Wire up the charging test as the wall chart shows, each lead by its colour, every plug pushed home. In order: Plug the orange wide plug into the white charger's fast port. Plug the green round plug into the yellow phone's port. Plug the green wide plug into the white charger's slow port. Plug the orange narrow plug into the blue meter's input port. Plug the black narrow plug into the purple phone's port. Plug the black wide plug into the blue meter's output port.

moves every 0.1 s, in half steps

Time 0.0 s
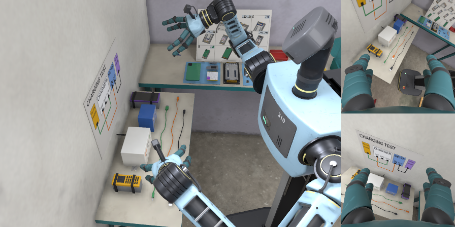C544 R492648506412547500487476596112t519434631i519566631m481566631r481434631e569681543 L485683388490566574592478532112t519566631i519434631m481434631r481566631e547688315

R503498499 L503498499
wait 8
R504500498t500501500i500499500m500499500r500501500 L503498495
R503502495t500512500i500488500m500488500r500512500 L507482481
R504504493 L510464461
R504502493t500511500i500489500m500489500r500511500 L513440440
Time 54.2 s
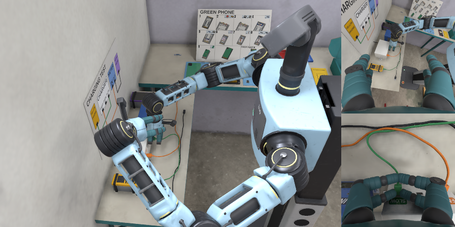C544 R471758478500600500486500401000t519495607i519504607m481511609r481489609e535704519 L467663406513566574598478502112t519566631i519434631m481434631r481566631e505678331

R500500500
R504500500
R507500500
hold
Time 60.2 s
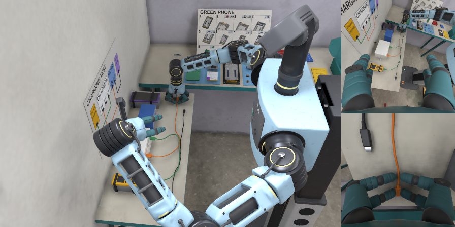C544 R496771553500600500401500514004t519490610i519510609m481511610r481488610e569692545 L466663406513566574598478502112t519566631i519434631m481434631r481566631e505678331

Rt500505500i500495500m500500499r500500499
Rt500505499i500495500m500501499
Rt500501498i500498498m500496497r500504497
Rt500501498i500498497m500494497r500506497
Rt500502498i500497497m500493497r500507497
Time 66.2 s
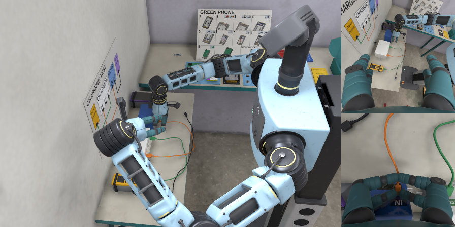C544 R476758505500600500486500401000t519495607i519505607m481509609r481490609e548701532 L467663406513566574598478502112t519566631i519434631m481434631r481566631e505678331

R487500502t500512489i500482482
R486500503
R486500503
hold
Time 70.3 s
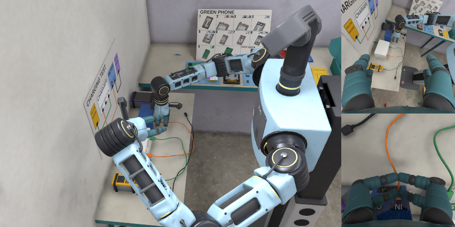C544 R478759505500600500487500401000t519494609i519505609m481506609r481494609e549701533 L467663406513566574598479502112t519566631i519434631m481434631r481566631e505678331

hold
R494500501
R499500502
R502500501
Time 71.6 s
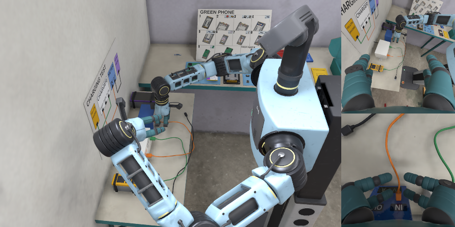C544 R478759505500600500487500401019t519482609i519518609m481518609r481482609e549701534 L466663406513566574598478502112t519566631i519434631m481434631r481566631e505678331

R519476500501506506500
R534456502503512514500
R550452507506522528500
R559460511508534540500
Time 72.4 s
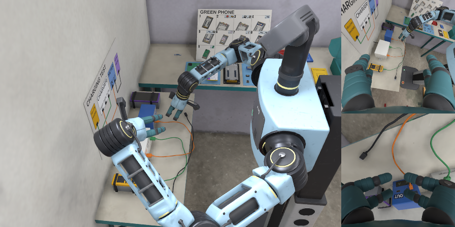C544 R492750508468594511455495411019t519482609i519518609m481518609r481482609e572690547 L466663406513566574598478502112t519566631i519434631m481434631r481566631e505678331

R551498524487558520500
R551506527485560512500
R550518529483562508500
R551532532482562506500
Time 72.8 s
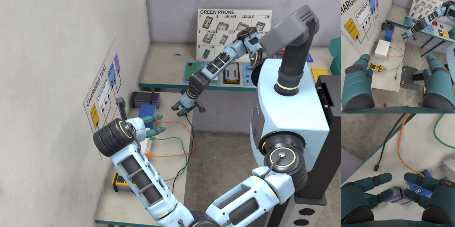C544 R501751513463592516428482433019t519482609i519518609m481518609r481482609e579680550 L466663406513566574598478502112t519566631i519434631m481434631r481566631e505678331

R549542528482556506500
R544546525485548505500
R535540519491538504500
R527532514493528503500
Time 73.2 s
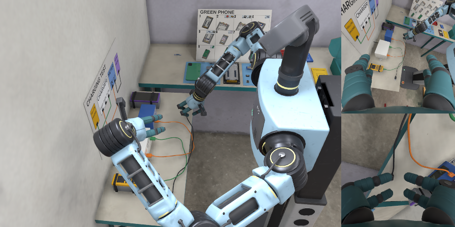C544 R508758518465592518412474460019t519482609i519518609m481518609r481482609e582676551 L466663406513566574598478502112t519566631i519434631m481434631r481566631e505678331

R518520509496518502500
hold
hold
hold
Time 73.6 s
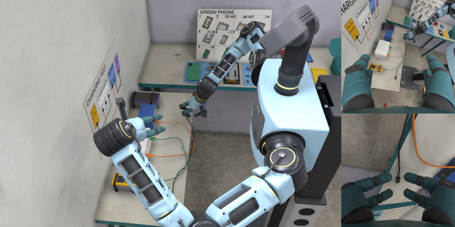C544 R510761519466592519409473468019t519482609i519518609m481518609r481482609e583675551 L466663406513566574598478502112t519566631i519434631m481434631r481566631e505678331

R501498498
Ri500499499m500499499r500501499
R497502501495500492500t500502499i500496498m500496498r500504498
R495506504492500486500t500501500i500499500m500499500r500501500
R493510507486502477500t500502499i500497499m500497499r500503499
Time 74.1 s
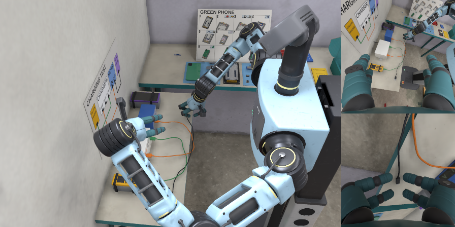C544 R510762520470594517408477469016t519483608i519516608m481516609r481484608e582677551 L466663406513566574598478502112t519566631i519434631m481434631r481566631e505678331

R492516509483504471500t500500501i500501501m500501501r500499501
R489518510482504468500
R488522509481504467500
R489526507483502471500
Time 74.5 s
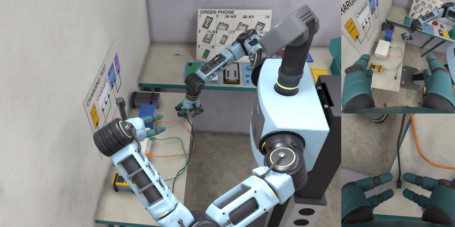C544 R508766521490599507404492473017t519483609i519516609m481517609r481484609e579683549 L466663406513566574598478502112t519566631i519434631m481434631r481566631e505678331

R491528506484502476500
R495524504489502484500
R499518502495502490500
R501512498
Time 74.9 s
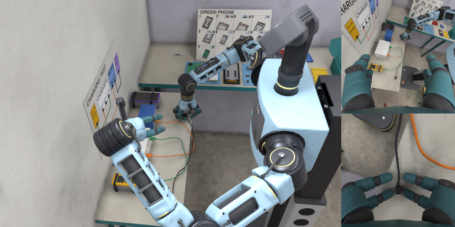C544 R507770522500600500403500474017t519483609i519516609m481517609r481483609e576690547 L466663406513566574598478502112t519566631i519434631m481434631r481566631e505678331

R501508498
hold
hold
hold
Rt500505500i500495500m500495500r500505500
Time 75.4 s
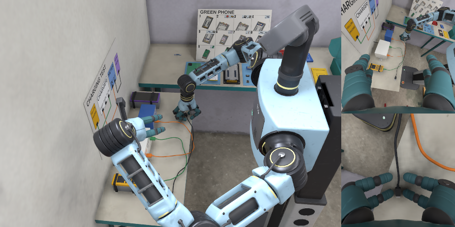C544 R507771522500600500403500474017t519483609i519516609m481517609r481484609e575691546 L466663406513566574598478502112t519566631i519434631m481434631r481566631e505678331

hold
Rt500505500i500495500m500495500r500505500
Rt500505500i500495500m500495500r500505500
Rt500505500i500495500m500495500r500505500
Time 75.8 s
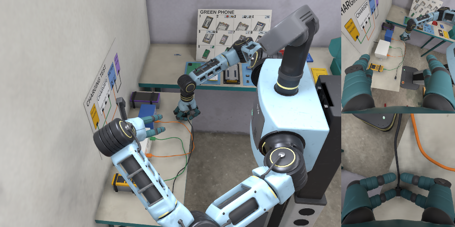C544 R507771522500600500403500474004t519490609i519510609m481511610r481489609e575691546 L466663406513566574598478502112t519566631i519434631m481434631r481566631e505678331

Rt500505500i500495500m500500499r500500499
Rt500505499i500495500m500501499r500499499
Rt500501499i500498499m500496498r500503498
Rt500501498i500497497m500494497r500506497
Rt500502498i500497497m500493497r500507497
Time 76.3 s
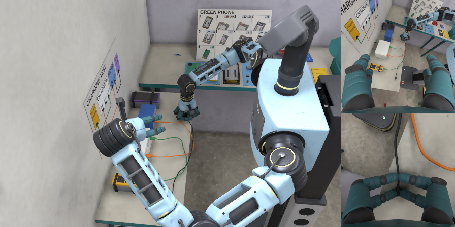C544 R507771522500600500403500474000t519493609i519507609m481510609r481490609e575691547 L466663406513566574598478502112t519566631i519434631m481434631r481566631e505678331

hold
hold
R502488501500496500500t500502498i500497497m500495497
R502472501501490503500t500503498i500496497m500494497r500506497
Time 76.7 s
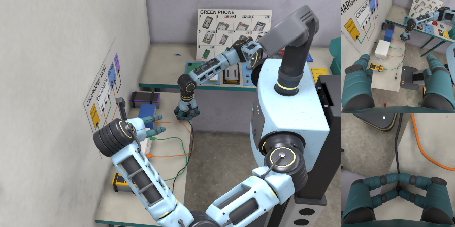C544 R507770522500600501404500473000t519494608i519506608m481509609r481491609e575691547 L466663406513566574598478502112t519566631i519434631m481434631r481566631e505678331

R500458504505482508500m500493496r500507496
R500454507507474511500t500503498i500495497
R498458511511466516500i500494496m500492494r500508494
R493464515516460519500t500504497
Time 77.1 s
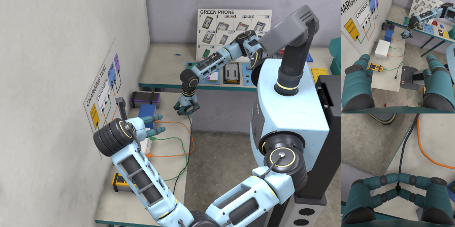C544 R506762524492600505410495457000t519494608i519506608m481509609r481491609e577684549 L466663406513566574598478502112t519566631i519434631m481434631r481566631e505678331

R491472518521456520500i500494495m500491493r500509493
R489478521522456518500i500493495m500490493r500510493
R488482523521454515500t500505496i500493494m500490492r500510492
R486486527521454511500
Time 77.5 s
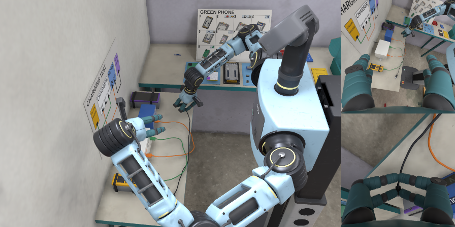C544 R504758528479597513425493434000t519495608i519506607m481509609r481491609e580678551 L466663406513566574598478502112t519566631i519434631m481434631r481566631e505678331

R486490531520452505500
R485494535518452502500t500504497i500493495
R483496539517450499500
R482496541516450493500
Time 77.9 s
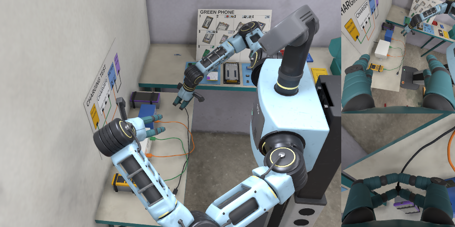C544 R500758534474595517448501414000t519495607i519506607m481509609r481491609e581675551 L466663406513566574598478502112t519566631i519434631m481434631r481566631e505678331

R478496543512452488500m500490493r500510493
R474498543507454481500
R472498541499460476500
R468498537491466469500
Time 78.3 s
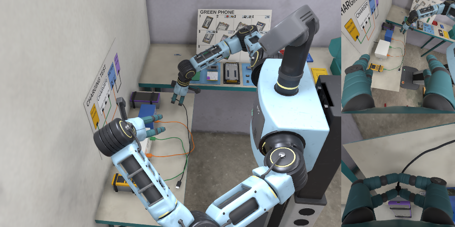C544 R496757542481597513473508404000t519495607i519506607m481509609r481491609e578679550 L466663406513566574598478502112t519566631i519434631m481434631r481566631e505678331

R468500529485474467500
R466502521481480470500
R466504514486488477500
R469504509491492485500
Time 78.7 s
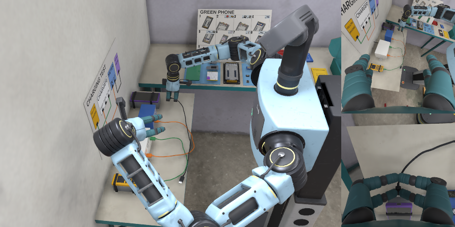C544 R490758546497600501485501401000t519495607i519506607m481509609r481491609e568689547 L466663406513566574598478502112t519566631i519434631m481434631r481566631e505678331

R479502503495496492500
hold
hold
hold
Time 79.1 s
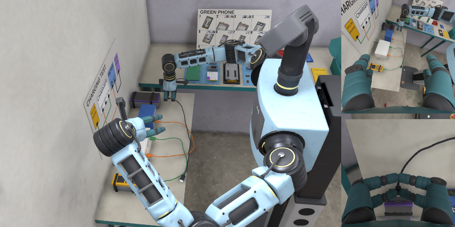C544 R488758546500600500487500401000t519495607i519506607m481509610r481491609e564692545 L466663406513566574598478502112t519566631i519434631m481434631r481566631e505678331

hold
R493498500
R486498500
R483498501
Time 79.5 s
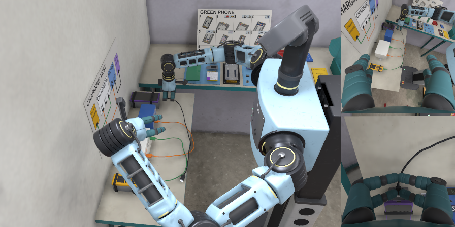C544 R486758546500600500486500401000t519495607i519506607m481509610r481491609e563692544 L466663406513566574598478502112t519566631i519434631m481434631r481566631e505678331

R483498501
R486498500
R487498502
R490498501
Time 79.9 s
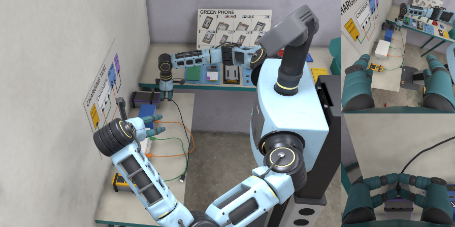C544 R483758547500600500486500401000t519495607i519506607m481509610r481491609e560693543 L466663406513566574598478502112t519566631i519434631m481434631r481566631e505678331

R491498499
hold
hold
hold
hold
